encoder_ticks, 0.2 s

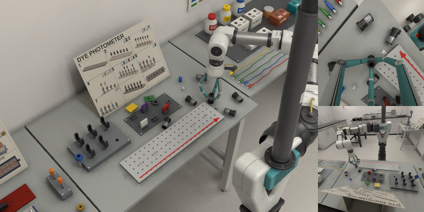R joints 102 62 -101 96 -88 84 107, 537 -309 44, -1 0 -100, -29 96 0, 19, tips 0 -14 199, 14 9 199, -15 9 199. Torso joints 271. Base. Camera -278 705 1406, 51 -43 -75, -65 -76 0
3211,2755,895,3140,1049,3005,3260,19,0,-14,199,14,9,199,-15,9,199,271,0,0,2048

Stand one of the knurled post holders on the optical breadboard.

3251,2753,884,3153,1068,3026,3069,5,0,-5,196,4,2,195,-2,0,194,268,0,0,2048
